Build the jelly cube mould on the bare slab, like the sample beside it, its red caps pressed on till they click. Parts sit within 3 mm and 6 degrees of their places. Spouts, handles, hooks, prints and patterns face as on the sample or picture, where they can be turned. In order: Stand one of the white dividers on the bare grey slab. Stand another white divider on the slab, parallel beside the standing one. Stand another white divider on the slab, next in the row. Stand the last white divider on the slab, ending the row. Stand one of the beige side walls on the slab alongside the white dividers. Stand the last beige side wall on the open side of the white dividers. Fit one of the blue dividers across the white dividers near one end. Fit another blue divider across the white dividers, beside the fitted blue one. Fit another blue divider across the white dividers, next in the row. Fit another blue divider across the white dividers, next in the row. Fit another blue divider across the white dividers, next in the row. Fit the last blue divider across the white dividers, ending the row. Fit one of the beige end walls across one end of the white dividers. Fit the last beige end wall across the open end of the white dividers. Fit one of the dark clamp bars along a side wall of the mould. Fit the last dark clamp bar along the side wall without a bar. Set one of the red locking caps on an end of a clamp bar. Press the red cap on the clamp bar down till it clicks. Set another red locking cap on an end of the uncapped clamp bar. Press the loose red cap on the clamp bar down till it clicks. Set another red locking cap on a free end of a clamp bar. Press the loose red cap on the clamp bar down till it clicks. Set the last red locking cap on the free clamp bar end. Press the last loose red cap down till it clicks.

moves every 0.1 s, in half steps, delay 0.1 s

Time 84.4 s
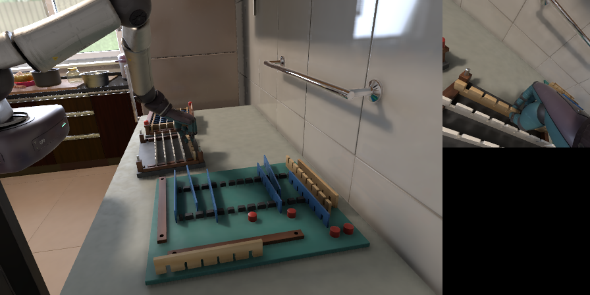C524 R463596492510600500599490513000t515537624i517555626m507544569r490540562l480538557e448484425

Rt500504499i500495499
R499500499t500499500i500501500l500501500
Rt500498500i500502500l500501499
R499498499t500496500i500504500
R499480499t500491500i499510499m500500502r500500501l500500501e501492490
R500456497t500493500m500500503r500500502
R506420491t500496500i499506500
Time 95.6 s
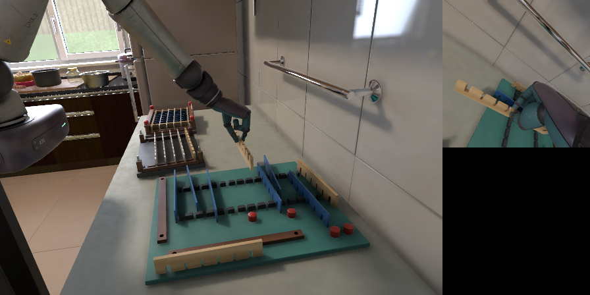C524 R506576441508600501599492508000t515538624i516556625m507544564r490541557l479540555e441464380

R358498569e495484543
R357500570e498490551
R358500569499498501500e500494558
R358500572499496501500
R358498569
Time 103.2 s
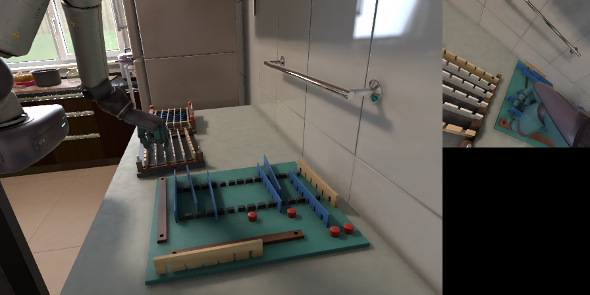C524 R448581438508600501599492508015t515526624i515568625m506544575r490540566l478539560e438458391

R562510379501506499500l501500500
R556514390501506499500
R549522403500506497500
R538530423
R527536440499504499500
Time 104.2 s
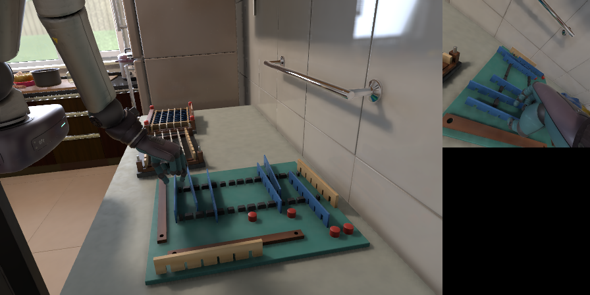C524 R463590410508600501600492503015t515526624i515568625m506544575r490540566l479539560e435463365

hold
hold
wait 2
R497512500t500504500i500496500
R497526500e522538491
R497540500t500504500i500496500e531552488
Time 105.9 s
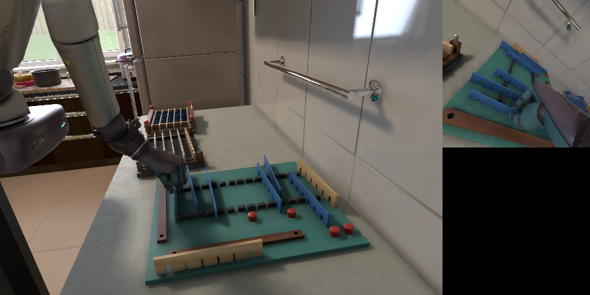C524 R462598410508600501600492503000t515537625i516554626m506544575r490540566l479539560e441473362

Rt501507498i502492497m500500497r500500497l500500498
Rt501507497l501500497
Rt501508497i501491497m500500497r500500497
Rm500500497r500500498l502499500
Rl501499500
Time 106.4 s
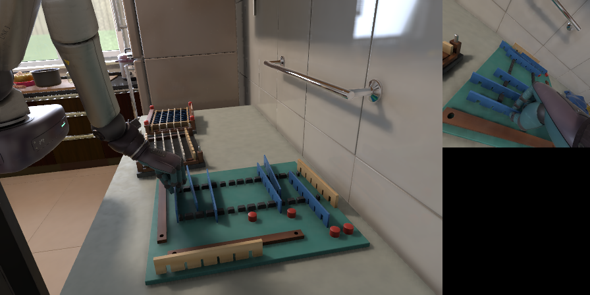C524 R462598410508600501600492503000t515538624i517552626m506544571r490540563l479539557e441473362

hold
Rl501499500
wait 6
R497478500
R497454500
R497416506499498499500
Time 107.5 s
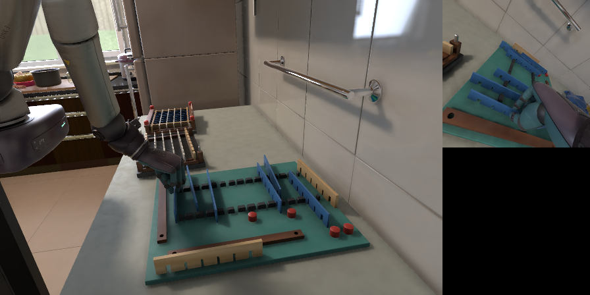C524 R462598410508600501600492503000t515538624i517552625m507544569r490540562l480537557e441472362

R495392514500494500500
R488392541499480501500e406378543
R480410570499468501500
R475442592499456501500
R472470604499450501500
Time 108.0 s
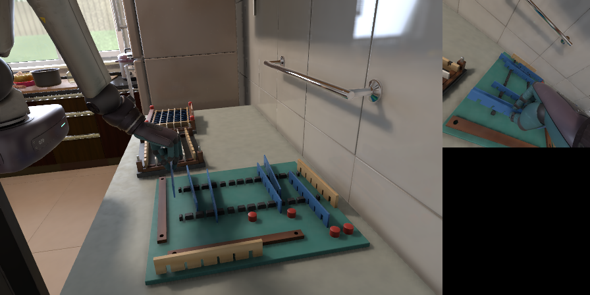C524 R461580414508600501599492510000t515538624i517552625m507544569r490540562l480537557e427453368

R472488607499446501500
R472496609499446501500
R472498609500446503500
R471498611500446503500e523510536
R469498609500446503500e523512536
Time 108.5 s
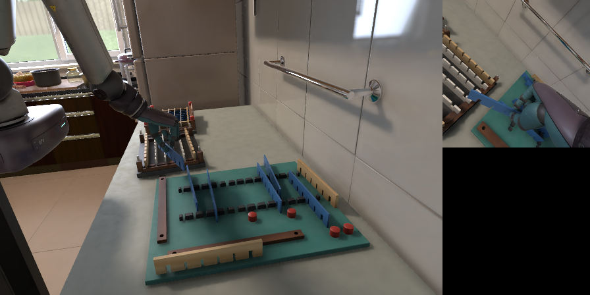C524 R457577435507600502590493543000t515538624i517552625m507544569r490540562l480537557e427449377

R469498609500446503500
R469498609501444501500
R471498611501444501500
R472498609501446501500
R472498609501446501500
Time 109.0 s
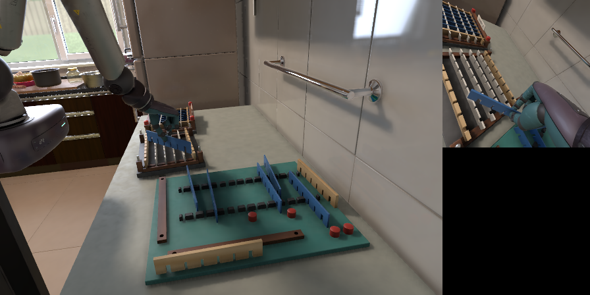C524 R451577456504600504569495572000t515538624i517552625m507544569r490540562l480537557e431452386

R471498608501446501500
R471498608503446500500
R471498608503446500500
R471498608503446500500
R471498608503446500500
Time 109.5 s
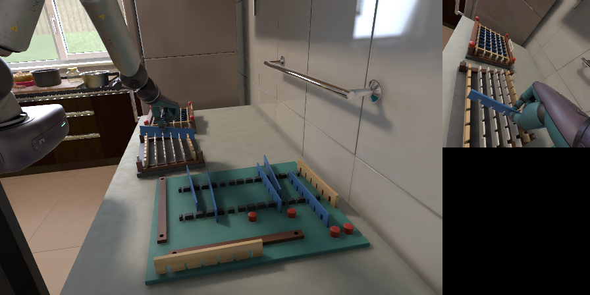C524 R446577477502600505540494592000t515538624i517552625m507544569r490540562l480537557e435455396

R471498608503446500500
R472500604503448500500
R475502598503452500500
R479512582503460500500
R481524565503468500500
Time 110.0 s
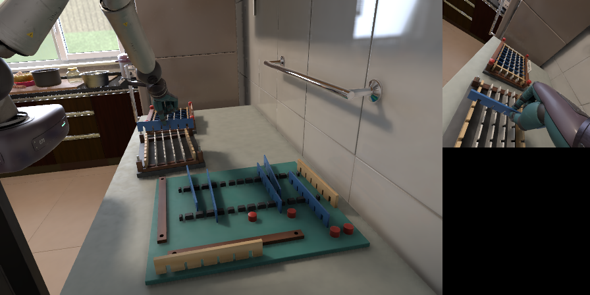C524 R441577498499600507506494600000t515538624i517552625m507544569r490540562l480537557e439461408

R487534543503478500500
R490536524
R496526510501494499500
hold
hold
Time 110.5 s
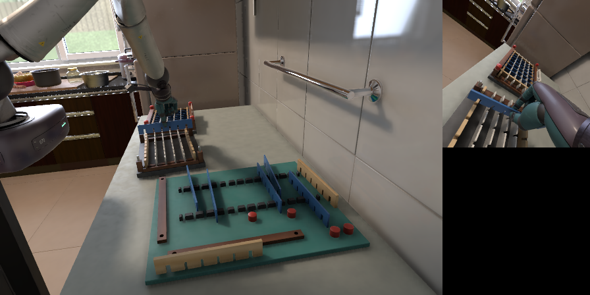C524 R439583507498600507491492599000t515538624i517552625m507544569r490540562l480537557e444469415

hold
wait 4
R499498496
hold
hold
hold
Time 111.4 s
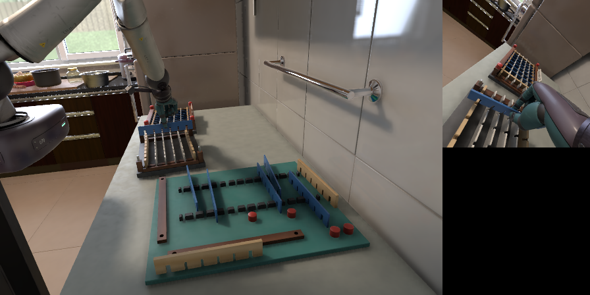C524 R439583507499600508490492599000t515538624i517552625m507544569r490540562l480537557e444470415

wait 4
R499500499
R499504499501498501500
R497510500503498500500
R496512499
R496514499
R497514497
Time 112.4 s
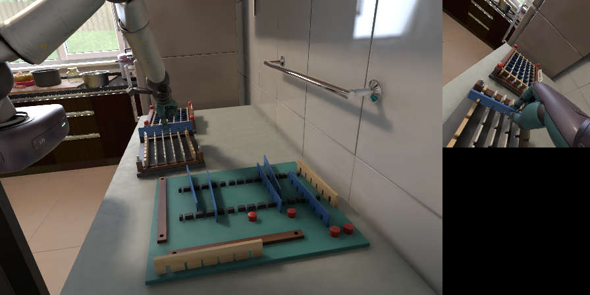C524 R438585507499600508489491599000t515538624i517552625m507544569r490540562l480537557e445472414

R499514499
R499514499
R499516499
R497516497
R497516497
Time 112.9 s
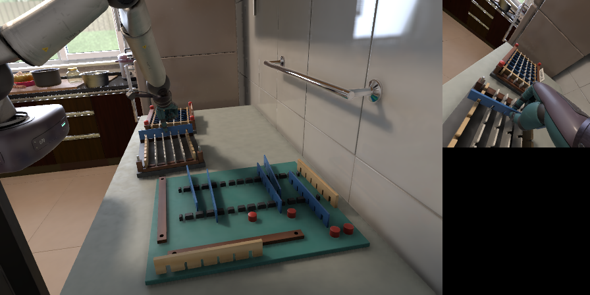C524 R438588507499600509489491599000t515538624i517552625m507544569r490540562l480537557e447475415

R497514497
R499514499
R499514499
R499514499
R500514497
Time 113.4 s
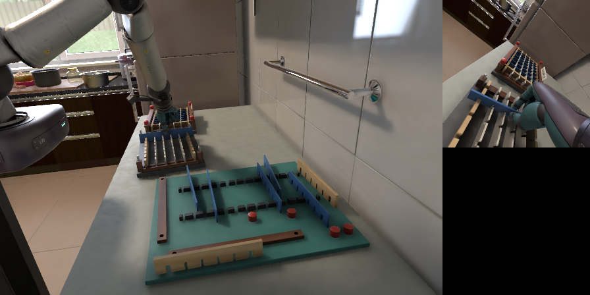C524 R438591507499600509489491599000t515538624i517552625m507544569r490540562l480537557e448477415

R500514497
R500514497
R499514499
R499514499
R499512499
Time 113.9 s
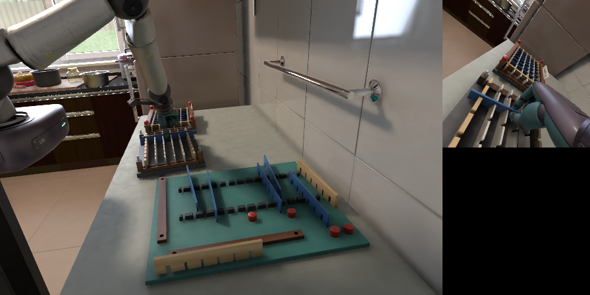C524 R438594507499600509489491599000t515538624i517552625m507544569r490540562l480537557e449480416

hold
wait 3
Rt501506498i501494498l500500501
R497500497t500502500i500498500l500500501
Rt500499500i500501500l501500500
R499496499t500497500i500503500l500500499
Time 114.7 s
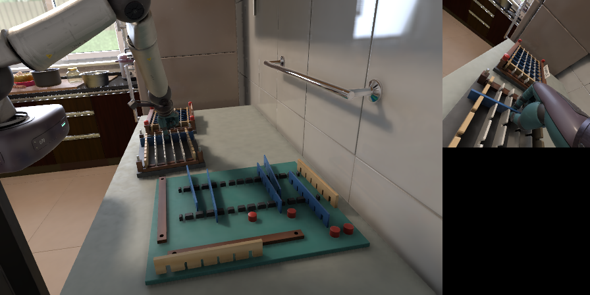C524 R438596507499600509489491599000t515537624i516553626m507544569r490540562l480537558e450482416

R499478499t500495500i499506500
R500454497500498500500t500485500i498517499m500500502r500500502l500501501
R501418487500494500500t500490500i499513499m500499503l500501501
R508396474500488500500t500494500i499509500m500499503r500500502e467418460
R519408446499476499500m500500502r500500502l500501501
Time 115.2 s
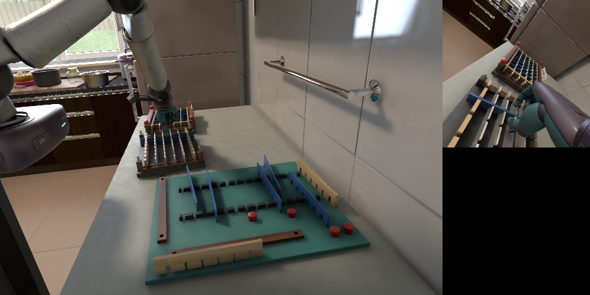C524 R439589507499600509488491599015t515525624i515567625m507543572r490540564l479538558e448477415

R528436419499462499500m500501502r500500502
R537470399499452499500i500499500
R542488390499446499500l500500501
R542498388499444499500
R542502388499444499500
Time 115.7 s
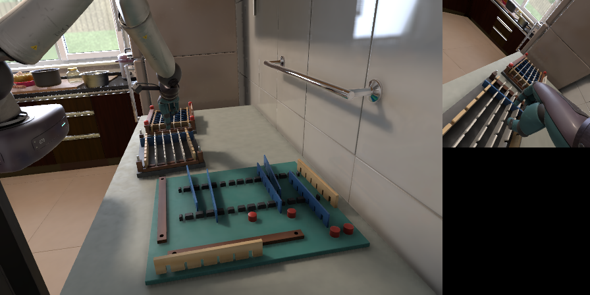C524 R445579491498600507463492592016t515525624i515568626m507544574r490540566l479539559e447471400

R541504386497444500500
R541504386497446500500
R541504386497446500500
R542504385497444500500
R543502386497444500500
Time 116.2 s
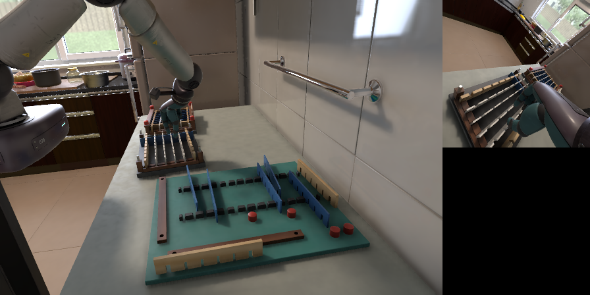C524 R452580470496600505432494573016t515525624i515568626m507544574r490540566l479539560e450476386

R542502388497444500500
R542502388497446500500
R542504388497444500500
R542504388497444500500
R542504388499444501500
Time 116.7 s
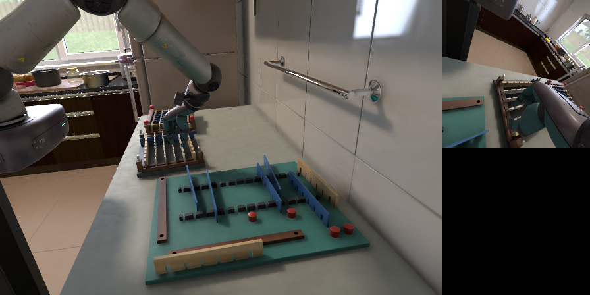C524 R461580449495600503410494544016t515525624i515568626m507544574r490540566l479539560e450480378

R542504388499446501500
R541508389499446501500
R539514393499448501500
R535520400499450501500
R531528416499458501500
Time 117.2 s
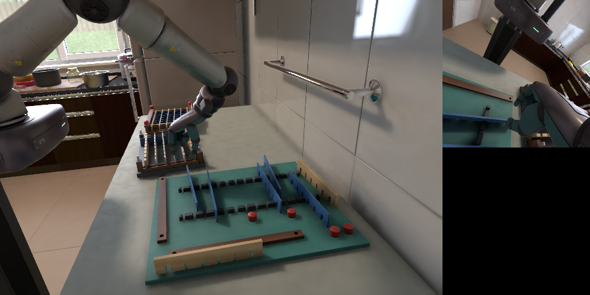C524 R469582427494600501401494509016t515525624i515568626m507544574r490540566l479539560e451483375

R524536432499466501500
R515540456499478501500
R508538474
R503528489499494499500
hold
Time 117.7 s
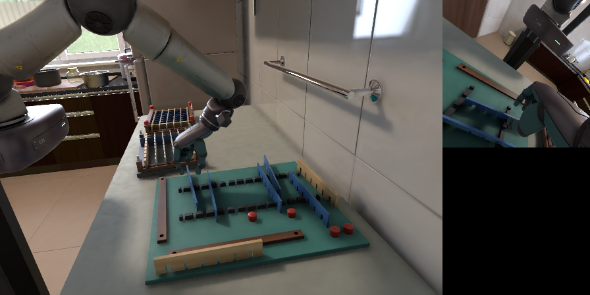C524 R473589417493600499401493491016t515525624i515568626m507544574r490540566l479539560e452487374

hold
hold
hold
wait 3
R497512500501500504500t500505500i500494500
R499526501500500508500
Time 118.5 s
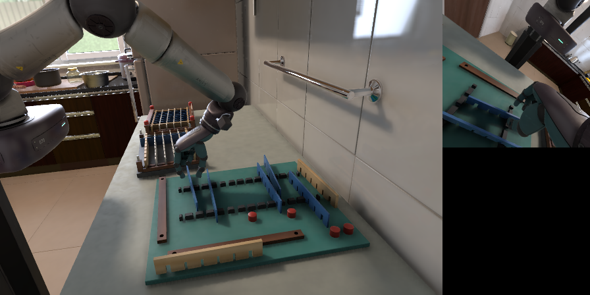C524 R473591416494600499401493490016t515525624i515568626m507544574r490540566l479539560e453488375

R499540501t500505500i500494500
R499544501t500505500i501494500
R497532500t500504500i501494500
Rt500505500i501494500
R499506499t500505500i501494500
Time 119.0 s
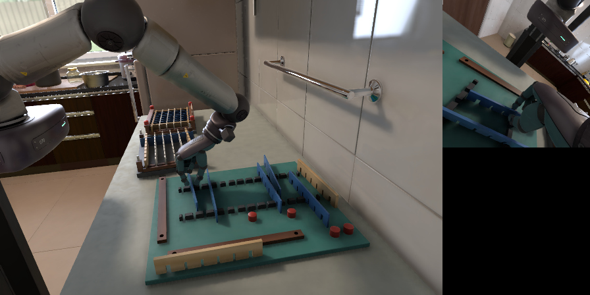C524 R473597417490599499401489490003t515533624i516558626m507544574r490540566l479539560e455494376

Rt500505500i501494500
Rt500505500i501495499
Rt500505500
Rt500504498i500495498
Rt501508497i501490497m500500497r500500497l500501498
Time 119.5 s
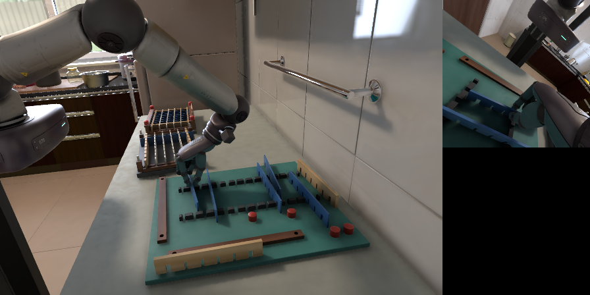C524 R473598417490599499401490490000t515538625i517554626m507544574r490540566l479539560e455495376

Rl501500497
Rm500500497r500500497l501500497
Rm500500497r500500497l501501497
Rm500500497r500500497l501500497
Rl501499500
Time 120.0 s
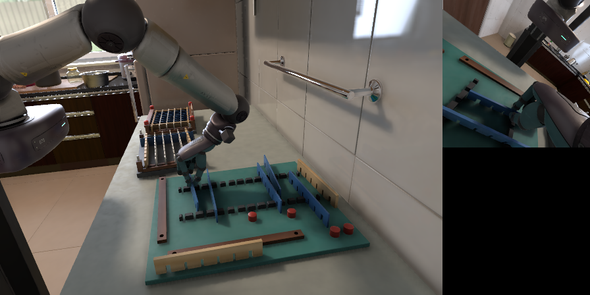C524 R473598417490599499401490490000t515538625i517552626m507544570r490540562l479540556e455495376

Rl501500501
Rl501500502
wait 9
R499500499
hold
hold
R497482500
R497458500
R497422503500502500500
R493396510500506500500
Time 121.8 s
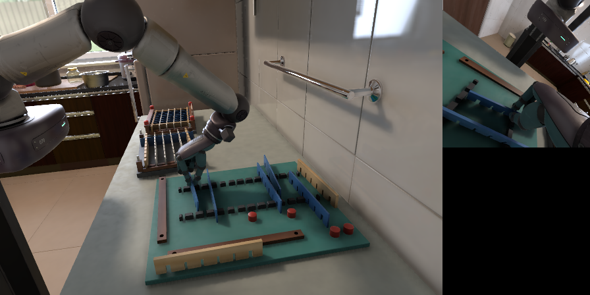C524 R473596417490599499401490490000t515537625i517551626m507544568r490540560l480539556e455494376

R484392531499518499500
R475408554499530499500
R467438574499540499500
R463464587499548499500
R462484591500550497500
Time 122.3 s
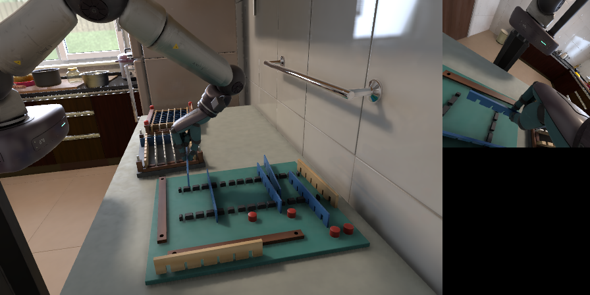C524 R470579423491600499400491502000t515537625i517551626m507544568r490540560l480539556e450482375

R460492593500552497500
R460496593500552497500
R460498593500552497500
R460500593500552497500
R460498593500552497500
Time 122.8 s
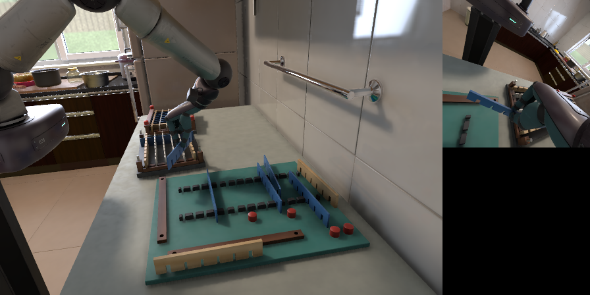C524 R463577441492600501407492535000t515537625i517551626m507544568r490540560l480539556e449478377

R460498593501552499500
R460498593501552499500
R460498593501552499500
R460498593501552499500
R460498593501552499500
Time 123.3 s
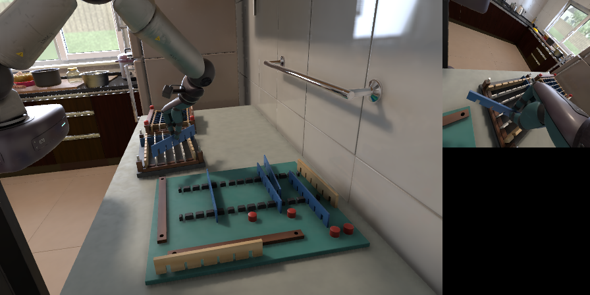C524 R456577459494600503424494565000t515537625i517551626m507544568r490540560l480539556e448475381

R460498593501552499500
R460498593501552499500
R460498593503552500500
R460498593504552499500
R462498591504552499500
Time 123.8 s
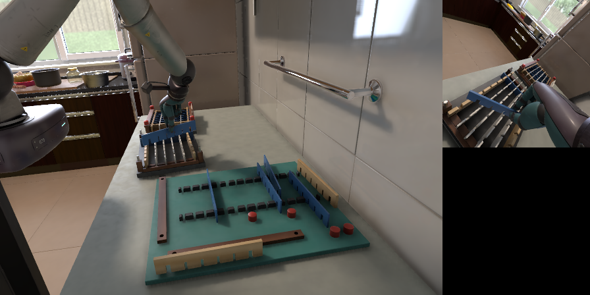C524 R449577478496600504450494587000t515537625i517551626m507544568r490540560l480539556e447470389

R462500588504550499500
R463504584503548500500
R470514571503540500500
R475524557503532500500
R482532536501522499500
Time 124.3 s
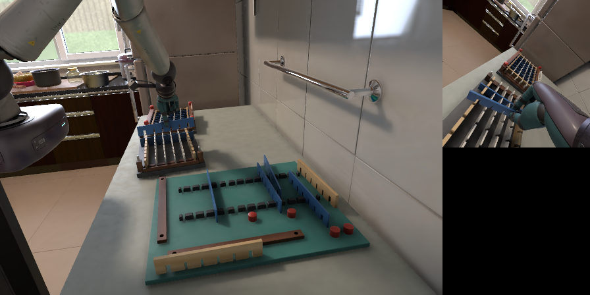C524 R442578495498600507480493598000t515537625i517551626m507544568r490540560l480539556e445467402

R489534520
R493524507
R497514500
hold
hold
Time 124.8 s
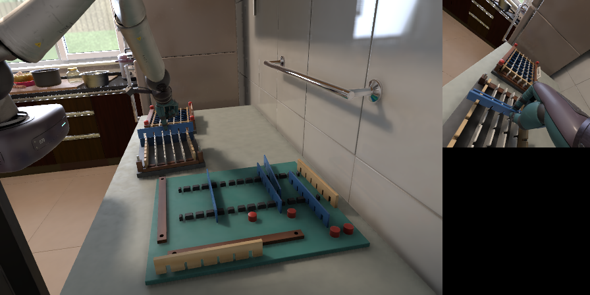C524 R441583500499600508490492599000t515537625i517551626m507544568r490540560l480539556e446470408

hold
hold
R499498499
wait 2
R499500499
R499506499499500501500
R499510499497500503500
R499512499
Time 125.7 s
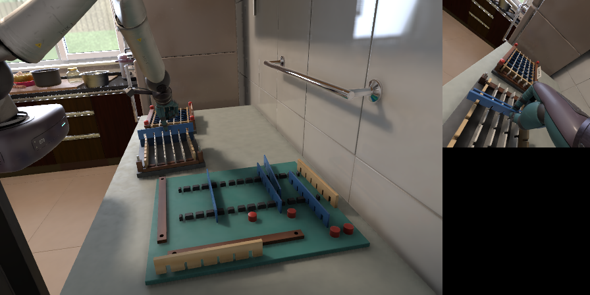C524 R441584500499600507490493599000t515537625i517551626m507544568r490540560l480539556e446470408

R499514499
R499514499
R499514499
R499514499
R499514499
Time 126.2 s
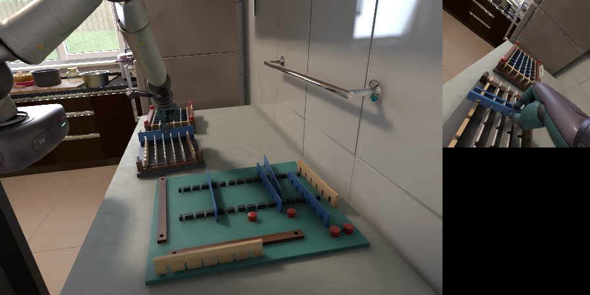C524 R440587500497600506490493599000t515537625i517551626m507544568r490540560l480539556e447472409

R499514499
R499514499
R499516499
R499516499
R499514499
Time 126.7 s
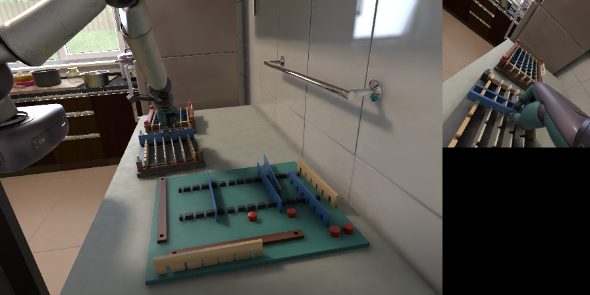C524 R440590500497600506490494599000t515537625i517551626m507544568r490540560l480539556e448475410

R500514497
R497514497
R497514497
R497514497
R499514499
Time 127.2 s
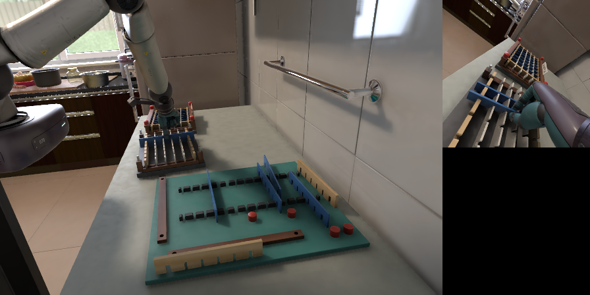C524 R440593500497600506490494599000t515537625i517551626m507544568r490540560l480539556e449478410

R499512499
R499508499
hold
hold
hold
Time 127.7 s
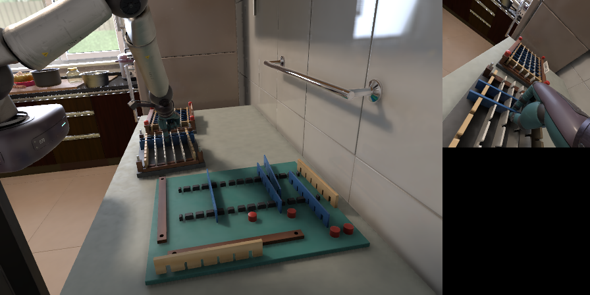C524 R440595500498600506490494599000t515537625i517551626m507544568r490540560l480539556e450480411

R500500497t501507498i501493498l500499501
Rt500503499i500497499
Rt500499500i500501500l500501500
R499496499t500498500i499503501l500501499
R499480499t500496500i499505501
R499456496t500487499i498519499m500500502r500500502l500500501
